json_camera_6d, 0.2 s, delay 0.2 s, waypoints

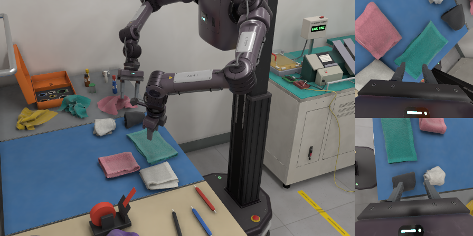R -221 -100 1805, -7 99 10, -88 -2 -47, 57. L -99 58 1571, -12 65 75, 40 -67 63, 45. Base. Camera 1744, -1 -86 -50
{"right": {"position": [-0.221, -0.100, 1.805], "rotation": [0.464, 0.123, -0.877, -0.883, -0.019, -0.470], "gripper": 0.057}, "left": {"position": [-0.099, 0.058, 1.571], "rotation": [-0.910, -0.375, 0.177, 0.397, -0.665, 0.632], "gripper": 0.045}, "base": [0.000, 0.000, 0.000]}

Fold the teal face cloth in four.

{"right": {"position": [-0.221, -0.099, 1.806], "rotation": [0.464, 0.122, -0.877, -0.883, -0.019, -0.469], "gripper": 0.057}, "left": {"position": [-0.108, 0.056, 1.593], "rotation": [-0.955, -0.273, 0.115, 0.272, -0.654, 0.706], "gripper": 0.045}, "base": [0.000, 0.000, 0.000]}
